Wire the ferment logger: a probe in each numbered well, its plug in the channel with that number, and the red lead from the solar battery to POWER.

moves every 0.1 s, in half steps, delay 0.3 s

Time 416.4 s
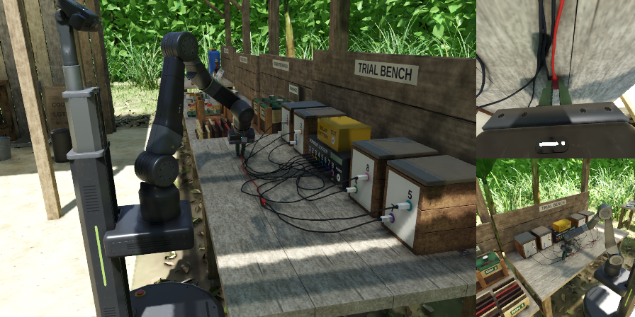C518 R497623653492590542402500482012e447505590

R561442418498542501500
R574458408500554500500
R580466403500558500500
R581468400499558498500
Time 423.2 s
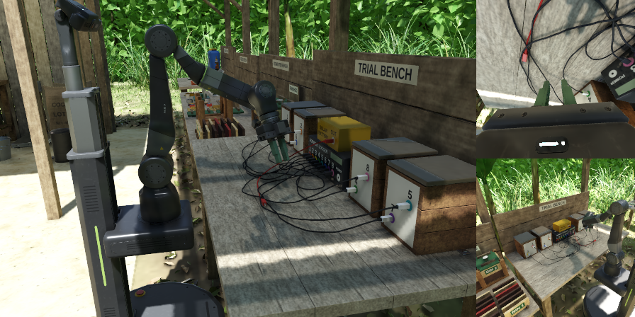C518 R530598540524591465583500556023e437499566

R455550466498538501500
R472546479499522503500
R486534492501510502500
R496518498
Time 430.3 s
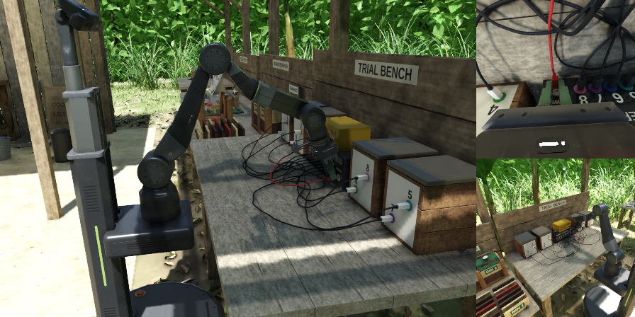C518 R577618555533594506483500599012e479514566

R504500500
R507500500501500497500
R512500500
R514500501
R515500503
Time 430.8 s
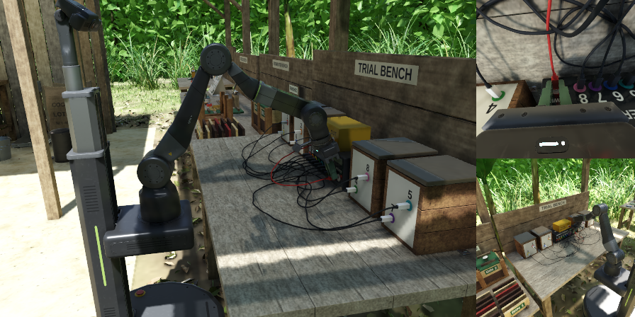C518 R578618555533594506483500599012e480515566

R514500501500500496500
R515500503
R519500501
R520500502
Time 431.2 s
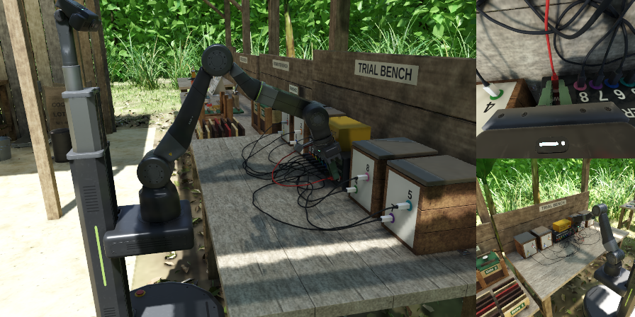C518 R579618555533594506483500599012e481516566

R514500501
R510500501500502496500
R504500500
R500500500499500498500
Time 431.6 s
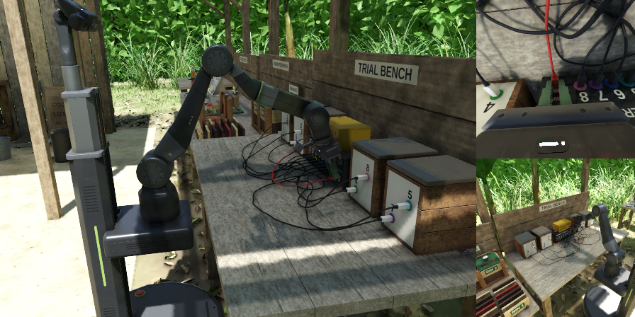C518 R579618555532594506483499599012e482516566

R497500499
R497500499
hold
hold
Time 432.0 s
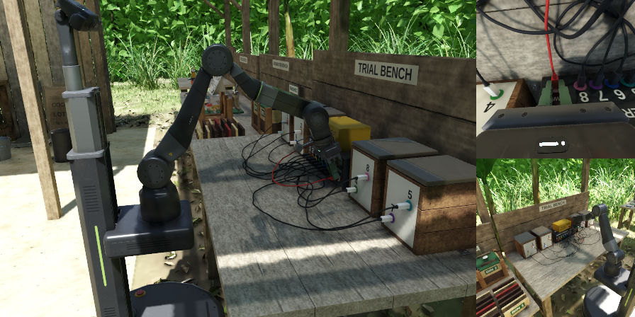C518 R579618555533594506483500599012e481515566

R497500499500500500511
hold
hold
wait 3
R496496500
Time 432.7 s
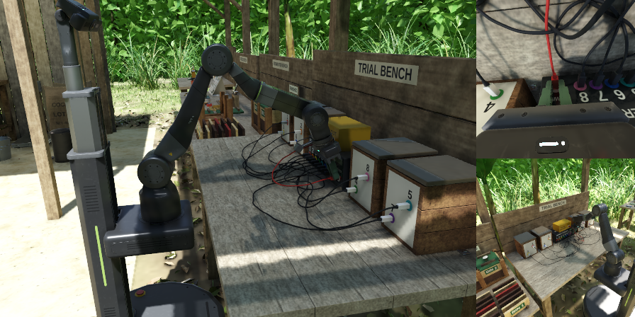C518 R579618555534594506483500599017e481515566

R490490499
R483480498
R470466497
R457452493
R439440491
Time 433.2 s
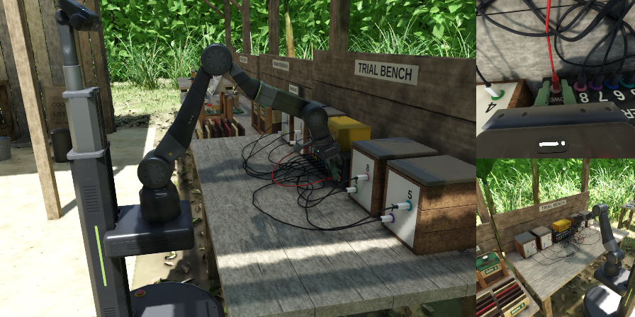C518 R578617555533594506483500599023e480515566

R427434489500500500537
R416434487
R410436485
R410440485
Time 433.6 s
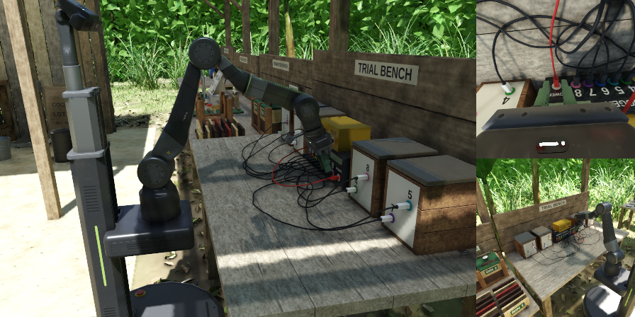C518 R569608553534594506483500599023e469509565

R416444487
R429452490
R445464493
R465476495
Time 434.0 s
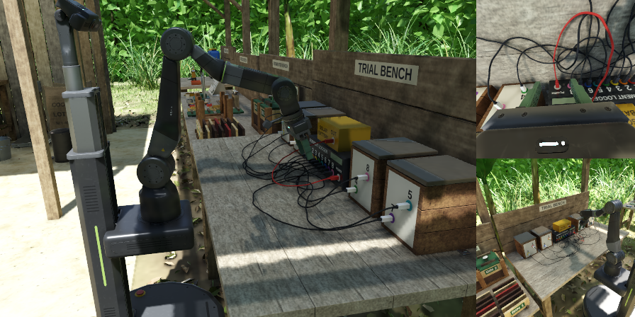C518 R551594550534594506483500599060e448501564

R479486496
hold
hold
hold
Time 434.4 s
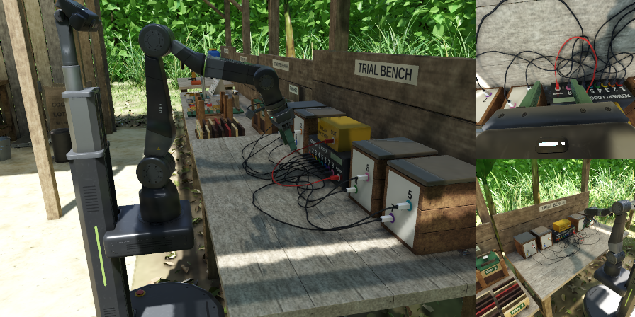C518 R538586548534594506483500599060e434499564

hold
hold
hold
hold
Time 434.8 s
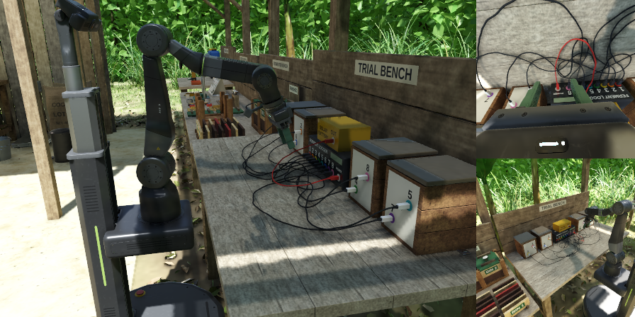C518 R537585548534594506483500599060e433499564

hold
hold
hold
hold
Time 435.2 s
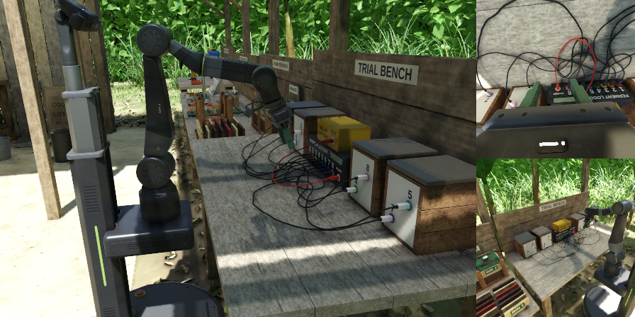C518 R538585548533594506483500599060e433499564

hold
hold
hold
hold
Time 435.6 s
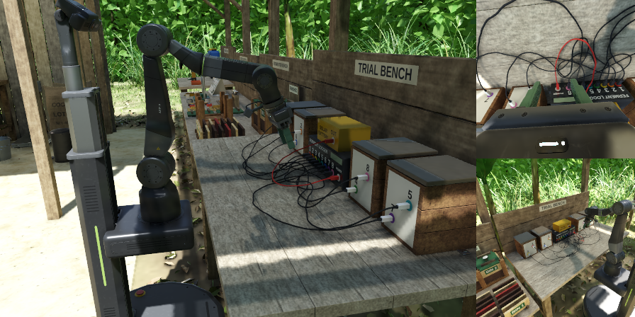C518 R538585548533594506483500599060e433499564

done
